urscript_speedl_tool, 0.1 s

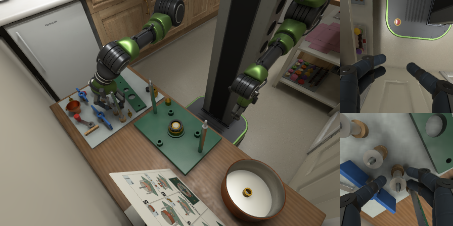R -257 573 474, 0 100 -1, 99 0 15, 33, tips 0 -25 145, 12 25 147, -12 24 146. L 296 700 518, 0 100 0, 72 0 70, 34, tips 0 26 146, 12 -25 147, -12 -25 147. Base. Camera 1429, -3 80 60, 100 4 0

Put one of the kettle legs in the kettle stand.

speedl(in_tool([0.000, 0.000, 0.000, 0.00, 0.00, 0.00]), a=5) # right
rq_move(189) # right
set_thumb([0.000, 0.000, 0.000]) # right
set_index([0.000, 0.000, 0.000]) # right
set_middle([0.000, 0.000, 0.000]) # right
speedl(in_tool([0.000, 0.000, 0.000, 0.00, 0.00, 0.00]), a=5) # left
rq_move(186) # left
set_thumb([0.000, 0.000, 0.000]) # left
set_index([0.000, 0.000, 0.000]) # left
set_middle([0.000, 0.000, 0.000]) # left
set_base([0.000, 0.000, 0.00])
